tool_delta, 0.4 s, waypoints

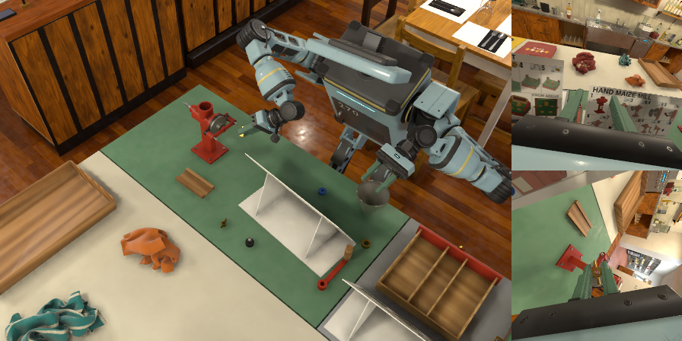R -45 1257 1246, -82 57 7, -55 -74 -38, 17. L 349 1137 910, -73 40 -55, -61 -1 80, 49. Base. Camera 1501, 0 76 65, 100 0 0

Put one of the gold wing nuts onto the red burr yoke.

R440447513508462463483 L500500500
